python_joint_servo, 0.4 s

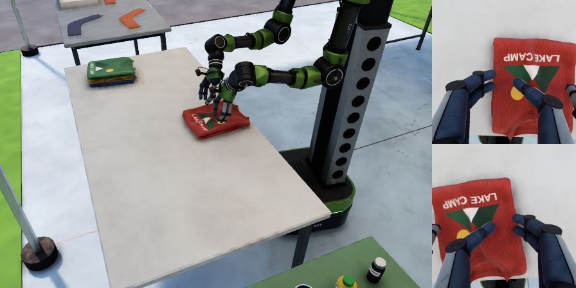R joints -21 13 86 38 -74 90, 579 33 78, 35 7 -93, 19 -98 -1, 28, tips 0 -23 146, 12 22 147, -12 22 146. L joints 2 0 102 38 -78 91, 555 179 79, 35 6 -94, 19 -98 0, 29, tips 0 23 145, 12 -22 147, -12 -22 146. Torso joints 668. Base. Camera 811 1383 912, -16 -77 -62, -98 21 0
right.servo_j([-0.370, 0.223, 1.500, 0.657, -1.295, 1.573])
right.gripper.move(0.028)
right.move_thumb(0.000, -0.023, 0.146)
right.move_index(0.012, 0.022, 0.147)
right.move_middle(-0.012, 0.022, 0.146)
left.servo_j([0.034, 0.005, 1.775, 0.656, -1.356, 1.592])
left.gripper.move(0.029)
left.move_thumb(0.000, 0.023, 0.145)
left.move_index(0.012, -0.022, 0.147)
left.move_middle(-0.012, -0.022, 0.146)
torso.move(0.668)
base.move(0.000, 0.000, 0.000)

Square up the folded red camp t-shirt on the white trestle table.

right.servo_j([-0.353, 0.154, 1.634, 0.666, -1.514, 1.730])
right.gripper.move(0.029)
left.servo_j([0.050, -0.078, 1.905, 0.668, -1.558, 1.737])
left.gripper.move(0.028)
left.move_thumb(0.000, 0.024, 0.145)
left.move_index(0.012, -0.022, 0.146)
